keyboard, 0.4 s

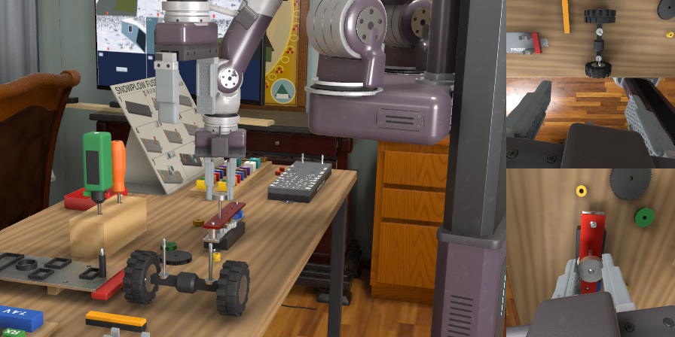R -57 352 1346, -1 100 0, -100 -1 1, 29. L -90 146 1022, 1 100 0, 44 0 90, 92. Base. Camera 461, 0 22 98, 100 -2 0

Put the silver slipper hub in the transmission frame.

R> f9 s1 x10
